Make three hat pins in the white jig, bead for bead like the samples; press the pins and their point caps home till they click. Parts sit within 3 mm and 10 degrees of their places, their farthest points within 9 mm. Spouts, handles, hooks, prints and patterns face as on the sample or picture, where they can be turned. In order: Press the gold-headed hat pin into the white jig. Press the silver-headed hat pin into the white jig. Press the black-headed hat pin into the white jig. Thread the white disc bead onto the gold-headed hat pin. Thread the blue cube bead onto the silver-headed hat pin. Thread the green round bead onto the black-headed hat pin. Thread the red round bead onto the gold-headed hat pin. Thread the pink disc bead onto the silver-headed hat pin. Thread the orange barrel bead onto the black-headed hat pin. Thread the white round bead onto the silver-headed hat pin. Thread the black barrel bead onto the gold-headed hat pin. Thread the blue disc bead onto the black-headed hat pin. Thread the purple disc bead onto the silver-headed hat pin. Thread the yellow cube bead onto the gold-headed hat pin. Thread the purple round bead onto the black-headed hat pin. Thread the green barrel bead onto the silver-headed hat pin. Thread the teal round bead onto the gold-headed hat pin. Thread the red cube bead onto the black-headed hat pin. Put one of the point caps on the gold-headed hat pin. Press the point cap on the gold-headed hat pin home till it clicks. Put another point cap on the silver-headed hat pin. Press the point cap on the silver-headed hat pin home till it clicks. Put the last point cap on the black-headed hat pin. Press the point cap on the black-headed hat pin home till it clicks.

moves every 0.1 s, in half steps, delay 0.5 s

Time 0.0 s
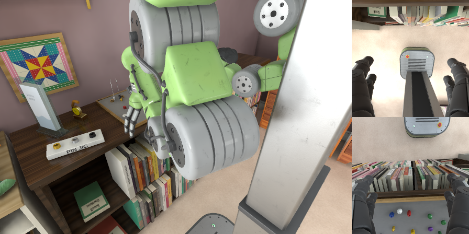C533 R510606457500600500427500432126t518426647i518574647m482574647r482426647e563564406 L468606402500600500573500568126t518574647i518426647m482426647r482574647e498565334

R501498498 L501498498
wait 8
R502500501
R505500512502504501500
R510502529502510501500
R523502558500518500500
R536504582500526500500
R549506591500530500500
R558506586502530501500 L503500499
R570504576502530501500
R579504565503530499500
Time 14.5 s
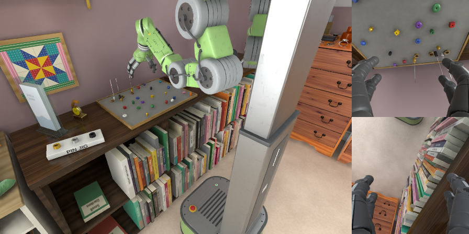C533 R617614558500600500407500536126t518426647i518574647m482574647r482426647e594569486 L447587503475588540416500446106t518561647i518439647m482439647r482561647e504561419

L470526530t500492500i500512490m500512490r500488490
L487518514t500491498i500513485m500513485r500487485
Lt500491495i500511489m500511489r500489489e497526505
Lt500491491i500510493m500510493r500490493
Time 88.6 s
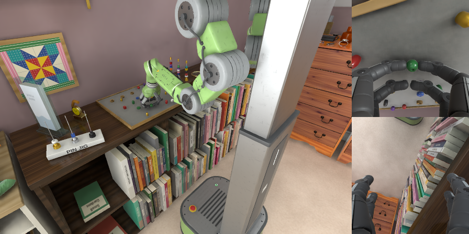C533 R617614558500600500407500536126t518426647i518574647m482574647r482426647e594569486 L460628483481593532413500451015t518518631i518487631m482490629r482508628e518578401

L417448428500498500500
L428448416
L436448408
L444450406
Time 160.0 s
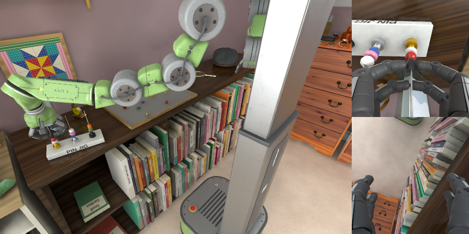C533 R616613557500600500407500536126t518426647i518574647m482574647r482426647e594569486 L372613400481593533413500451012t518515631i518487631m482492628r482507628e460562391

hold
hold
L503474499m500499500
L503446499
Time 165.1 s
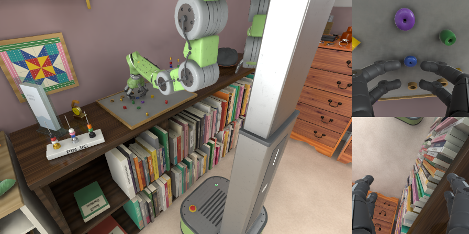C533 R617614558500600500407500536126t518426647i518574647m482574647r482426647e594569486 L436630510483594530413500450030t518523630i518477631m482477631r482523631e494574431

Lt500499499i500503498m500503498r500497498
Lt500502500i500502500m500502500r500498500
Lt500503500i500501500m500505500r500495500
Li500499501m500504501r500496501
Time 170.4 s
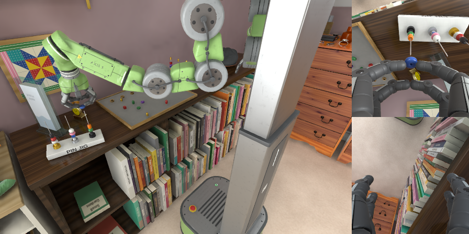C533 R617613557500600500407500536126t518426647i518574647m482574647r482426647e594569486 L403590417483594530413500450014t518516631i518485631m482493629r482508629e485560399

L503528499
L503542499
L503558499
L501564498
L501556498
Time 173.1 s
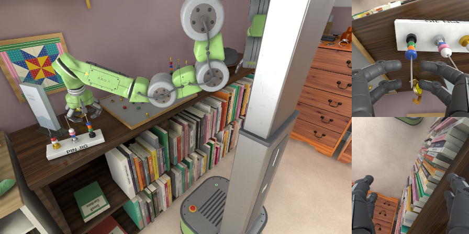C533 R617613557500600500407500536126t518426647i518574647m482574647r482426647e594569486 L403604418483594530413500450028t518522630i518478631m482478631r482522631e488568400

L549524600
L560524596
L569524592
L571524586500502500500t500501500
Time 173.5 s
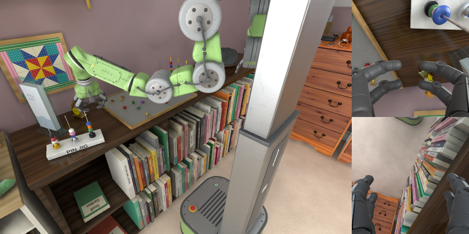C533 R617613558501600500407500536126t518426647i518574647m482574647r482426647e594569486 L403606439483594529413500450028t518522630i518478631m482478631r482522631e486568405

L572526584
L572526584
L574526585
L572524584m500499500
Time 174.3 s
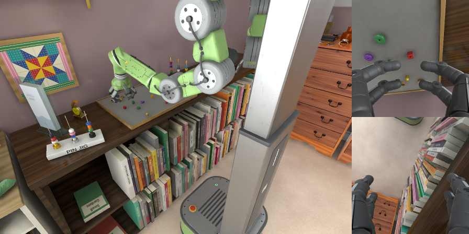C533 R617614558500600500407500536126t518426647i518574647m482574647r482426647e594569486 L428616478483594529413499451030t518523630i518477630m482477631r482523631e499573414

L516504517
L506500505
hold
hold
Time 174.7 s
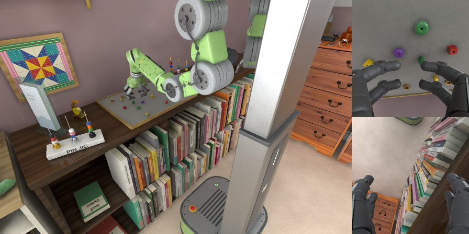C533 R617614558500600500407500536126t518426647i518574647m482574647r482426647e594569486 L443622495483594529413499451030t518523630i518477630m482476631r482523631e503575418

hold
hold
L500498496
L498498495
hold
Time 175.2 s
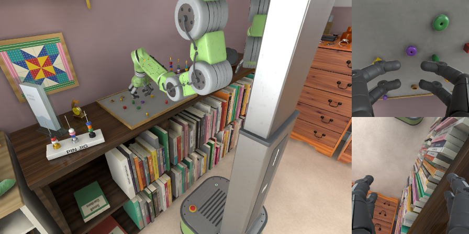C533 R617614558500600500407500536126t518426647i518574647m482574647r482426647e594569486 L445622498483594529413500451030t518523630i518477630m482476631r482523631e503575419

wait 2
L502516496
L502532496
L503540495
L502534496502500501500
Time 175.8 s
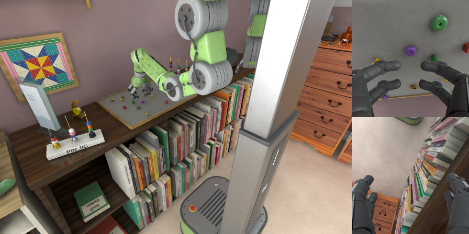C533 R617614558500600500407500536126t518426647i518574647m482574647r482426647e594569486 L445622497483594529413500451030t518523630i518477630m482476631r482523631e503575419

L501522498
hold
hold
Lt500497500i500502500m500503500r500497500
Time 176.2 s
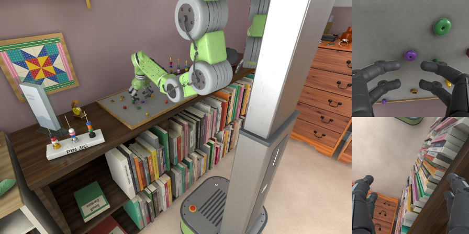C533 R617614558500600500407500536126t518426647i518574647m482574647r482426647e594569486 L445626497483594529413500451030t518523630i518477630m482476631r482523631e503576419

Lt500491500i500508500m500508500r500491500
Lt500488500i500512500m500512500r500488500
Lt500500499i500502500m500502499r500498499
Lt500501499i500501499m500502498r500498498
Lt500499498i500503498m500501498r500499498
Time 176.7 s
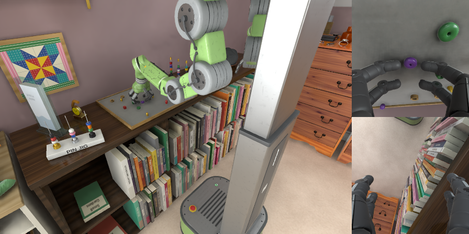C533 R617614558500600500407500536126t518426647i518574647m482574647r482426647e594569486 L445630497483594530413500451030t518523630i518477630m482476631r482523631e504577418

Lt500497500i500503499
Lt500498500m500502500
hold
Li500503499m500501500r500499500
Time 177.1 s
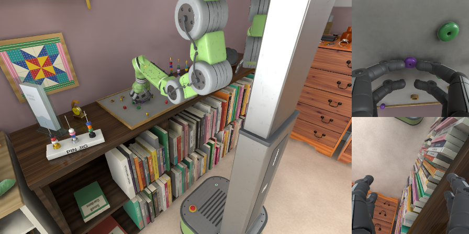C533 R617614558500600500407500536126t518426647i518574647m482574647r482426647e594569486 L445630497483594530413500451017t518516630i518484631m482484630r482515630e504577418

Lt500498499m500501500
L500496496r500499500
L495480488m500501500
L487462476
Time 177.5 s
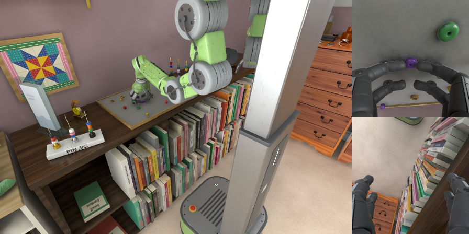C533 R617614558500600500407500536126t518426647i518574647m482574647r482426647e594569486 L445630497483594530413500451015t518516630i518485630m482486629r482513629e504577418

L473452456
L462452437
L452456421
L445460413
L441462407
L440464404
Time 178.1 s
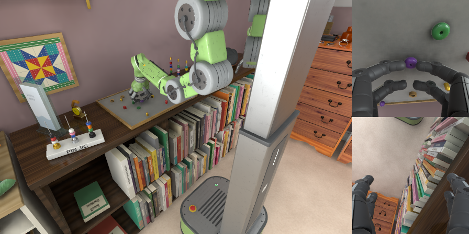C533 R617614558500600500407500536126t518426647i518574647m482574647r482426647e594569486 L444627495483594530413500451015t518515630i518485630m482487629r482512629e504576417

L440464404
L440462404
L440462404
L440462404
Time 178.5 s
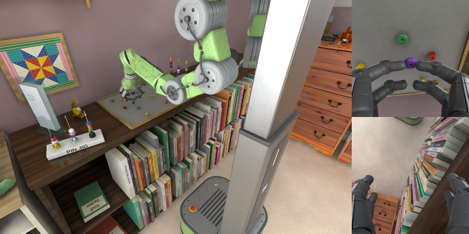C533 R617613557500600500407500536126t518426647i518574647m482574647r482426647e594569486 L433617478483594530413500451015t518515630i518485630m482487629r482512629e502574412

L440464404
L440462404
L440464404
L440462404
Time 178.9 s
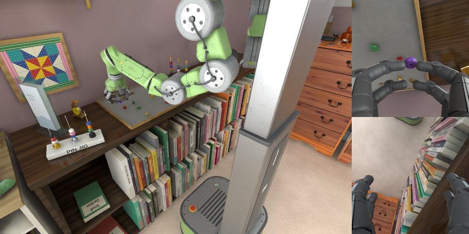C533 R617613557500600500407500536126t518426647i518574647m482574647r482426647e594569486 L420609459483594531413500451015t518515630i518485630m482487629r482512629e498571409

L440462404
L442462405
L445464408
L449468417
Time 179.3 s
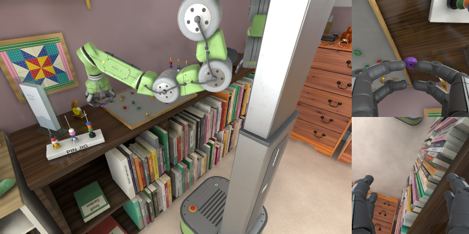C533 R617613557500600500407500536126t518426647i518574647m482574647r482426647e594569486 L409603442483594531413500451015t518515630i518485630m482487629r482512629e491567406

L460474436
L475482456
L489490477
hold
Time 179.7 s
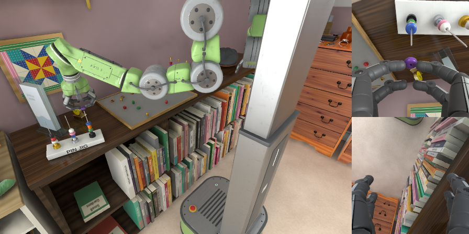C533 R617613557500600500407500536126t518426647i518574647m482574647r482426647e594569486 L397595423483594530413501451015t518515630i518485630m482487629r482512629e480561401

hold
hold
hold
hold
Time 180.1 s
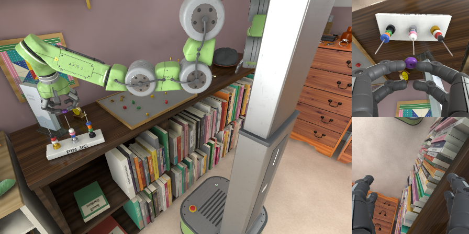C533 R616613557500600500407500536126t518426647i518574647m482574647r482426647e594569486 L388590409484594530413501451015t518515630i518485630m482487629r482512629e471555396

L504498502
hold
hold
hold
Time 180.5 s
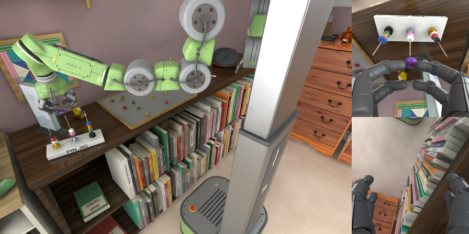C533 R617613557500600500407500536126t518426647i518574647m482574647r482426647e594569486 L387590408483594530413500451015t518515630i518485630m482487629r482512629e471555396

L503510499
L503520499
L503522499
L501520498
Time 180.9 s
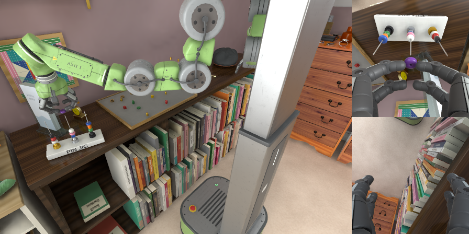C533 R617613557500600500407500536126t518426647i518574647m482574647r482426647e594569486 L387590408483594530413500451015t518515630i518485630m482487629r482512629e471555396

L503528499
L503538499
L503552499
L501560498
L503556499
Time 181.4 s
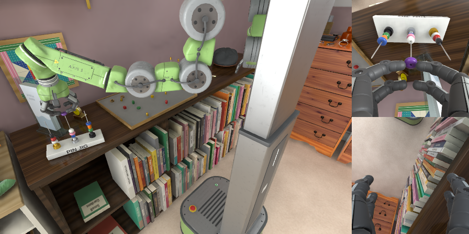C533 R616613557500600500407500536126t518426647i518574647m482574647r482426647e594569486 L388593408483594530413500451015t518515630i518485630m482487629r482512629e472557396

L502538501i500502499
L503520499t500499500i500501500
Lt500501500i500499500m500499500r500501500
Lt500502500i500498500m500498500r500502500
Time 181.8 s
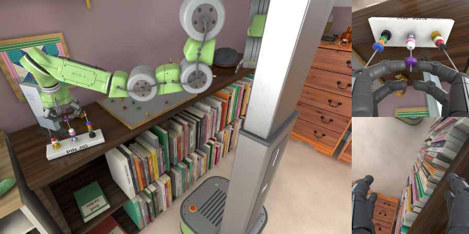C533 R617613557500600500407500536126t518426647i518574647m482574647r482426647e594569486 L388601408483594530413500451015t518515630i518485630m482487629r482512629e473561396

Lt500503500i500497500m500497500r500503500
Lt500506500i500494500m500493501r500508501
Lm500493501
Lr500506501
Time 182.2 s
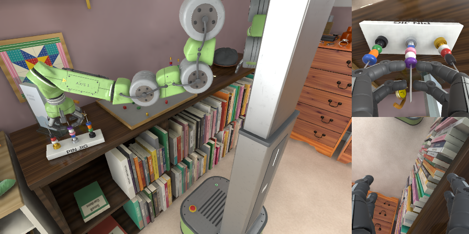C533 R616613557500600500407500536126t518426647i518574647m482574647r482426647e594569486 L388610408483594530413500451015t518515630i518485630m482487629r482512629e474565396

Lm500497501
Lr500502501
hold
Lm500499500
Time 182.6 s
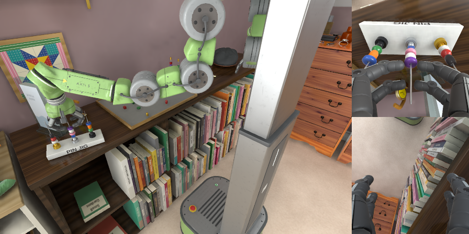C533 R617613557500600500407500536126t518426647i518574647m482574647r482426647e594569486 L388610408483594530413500451023t518520630i518481630m482483629r482517629e474565396

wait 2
L502476501
L501450503
L497428519500498500500
L493424541500494500500
L490450571500488500500
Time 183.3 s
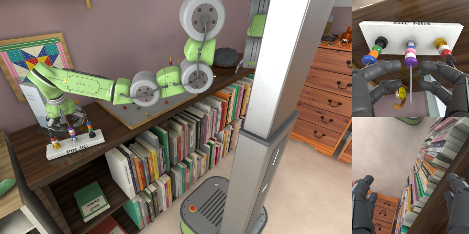C533 R617613557500600500407500536126t518426647i518574647m482574647r482426647e594569486 L388610408483594530413500451028t518522630i518478630m482478630r482522631e474565396

L495488593500482500500
L510516603502480501500
L529522601502480501500t500499500r500499500
L549524595502484501500i500501500m500501500
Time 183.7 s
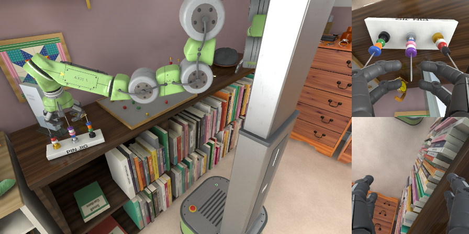C533 R616613557500600500407500536126t518426647i518574647m482574647r482426647e594569486 L387601410483594530413500450028t518522630i518478630m482478630r482522631e473561397

L562522588502486501500e555532529
L568522584502486501500e559532525
Re499500502 L570524581502484501500r500499500e555530520
L570524581502484501500r500499500
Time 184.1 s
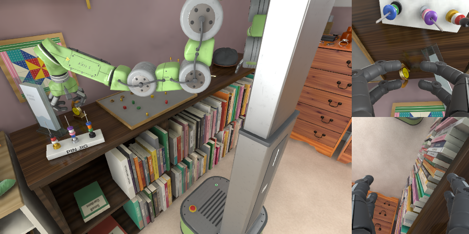C533 R616613557501600500407500536126t518426647i518574647m482574647r482426647e594569486 L386597427480594528419500441028t518522630i518478630m482478630r482522631e473560404

L570526581502484501500r500500499
L570524579502486501500r500501500
L570526579501486498500r500499500
L570524579501484498500t500499500m500501500r500500501
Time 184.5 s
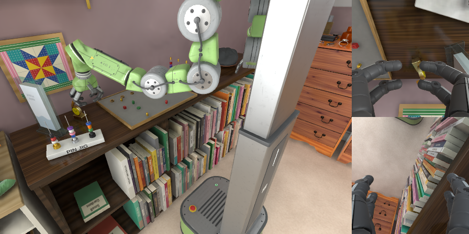C533 R617613557501600500407500536126t518426647i518574647m482574647r482426647e594570486 L398602446476594525427499432026t518521630i518479630m482479630r482521631e484566410

L570524579502484501500
L570526579502484501500
L572526580502484501500t500500501r500499499
L570524579502484501500i500501500
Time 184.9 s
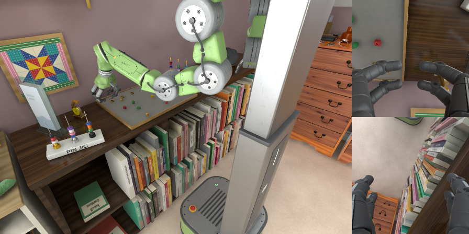C533 R617613557500600500407500536126t518426647i518574647m482574647r482426647e594569486 L412607462472593523435499424026t518521630i518479630m482479630r482521630e495570413

L570524579503484499500
L570524579503484499500
L570524579502486501500i500500501
L566522575502486501500t500498499i500503499m500503499r500497499
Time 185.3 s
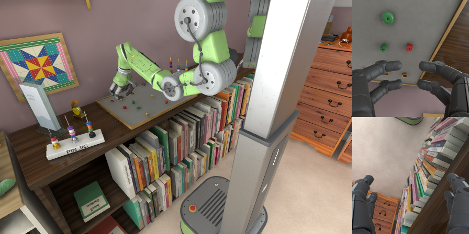C533 R617613557500600500407500536126t518426647i518574647m482574647r482426647e594569486 L426612479469593520444499417025t518520630i518479630m482480630r482521631e501572416

L560520565501488498500t500499499i500501500m500501500r500500501
L545514549503490499500t500499500
L533510534502492501500r500501501
L517504515
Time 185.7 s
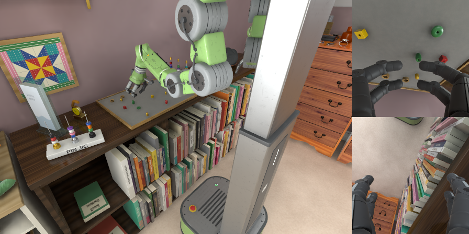C533 R617614558500600500407500536126t518426647i518574647m482574647r482426647e594569486 L441618496467593516455499411025t518521631i518480630m482480630r482520630e504572422

L505500503
hold
hold
hold
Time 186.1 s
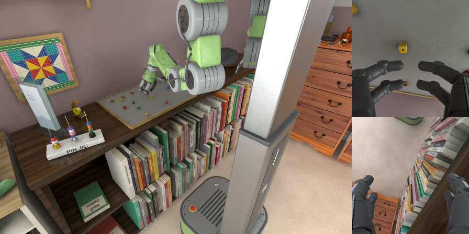C533 R617614558500600500407500536126t518426647i518574647m482574647r482426647e594569486 L453622509465593513463499407022t518519630i518481630m482481630r482519630e505571430

hold
L499498497
L498498495
hold
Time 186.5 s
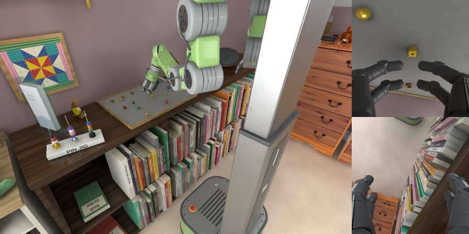C533 R617614558500600500407500536126t518426647i518574647m482574647r482426647e594569486 L455623512464593513465500406022t518519631i518481630m482481630r482519631e506571432

hold
hold
L502516496501498498500
L501534494501496498500
L501540494
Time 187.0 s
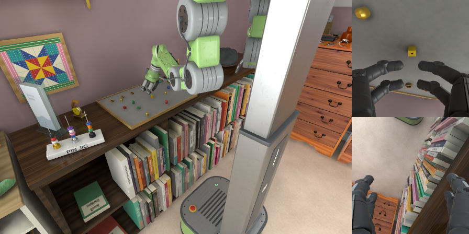C533 R617614558500600500407500536126t518426647i518574647m482574647r482426647e594569486 L455623511464593513465500407022t518519631i518481630m482481630r482519631e506571431

L500534496
L501520498
hold
hold
Lt500497500i500502501m500502501r500497500
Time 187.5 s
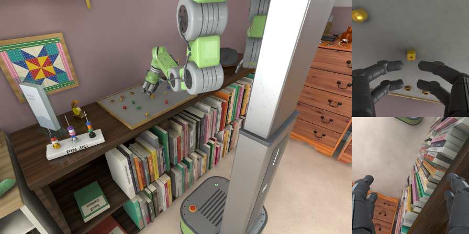C533 R617614558500600500407500536126t518426647i518574647m482574647r482426647e594569486 L455626511465593513466500406022t518519631i518481630m482481630r482519631e506572431

Lt500495500i500504501m500504501r500495500
Li500505500m500505500r500495500
Lt500496500i500505500m500505500r500495500
Lt500497500i500505500m500505500r500495500
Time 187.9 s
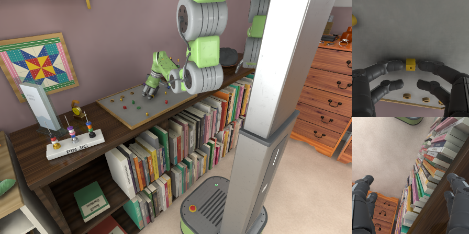C533 R617614558500600500407500536126t518426647i518574647m482574647r482426647e594569486 L455631511465593513466500406022t518519631i518481630m482481630r482519631e506573431

Lt500497500i500505500m500505500r500495500
Lt500502500i500499500m500505500r500495500
Lm500505500r500495500
Lm500505500r500495500
Lt500499499i500502499m500501499r500499499
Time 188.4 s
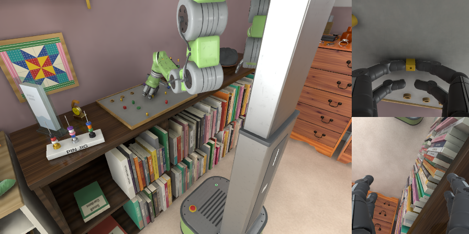C533 R617614558500600500407500536126t518426647i518574647m482574647r482426647e594569486 L455631511465593513466500406013t518514631i518485631m482485631r482514631e506573431

Lt500496499i500506498m500503498r500497498
Li500505498
hold
hold
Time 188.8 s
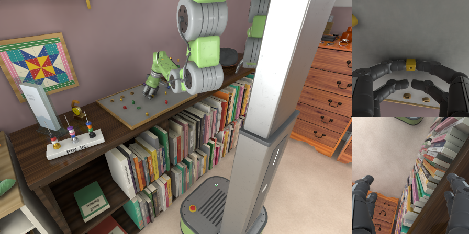C533 R617614558500600500407500536126t518426647i518574647m482574647r482426647e594569486 L455631511465593513466500406013t518515631i518486631m482491631r482509631e506573431

L493480488
L483462476
L470452456500504500500
L457456439500508500500
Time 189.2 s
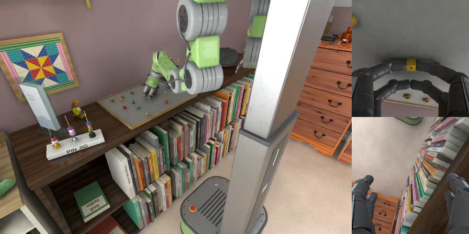C533 R617614558500600500407500536126t518426647i518574647m482574647r482426647e594569486 L455631511465593513466500406010t518514630i518487630m482493630r482506630e506573431

L444462424500512500500
L438466414500514500500t500497498i500505498m500503498r500497498
L435468410499516502500t500496498m500504498
L433470409499516502500i500506498r500496498
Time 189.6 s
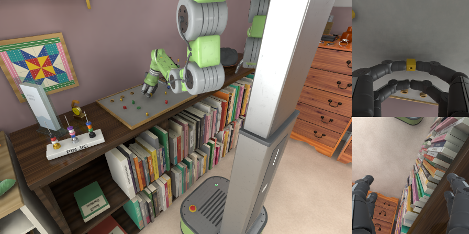C533 R617614558500600500407500536126t518426647i518574647m482574647r482426647e594569486 L453626508465593513466500406010t518514631i518487630m482493630r482506630e506572429

L433470409498518499500t500496498m500505497r500495497
L433470409498518499500i500507497
L435470410499518502500
L436470408499516502500
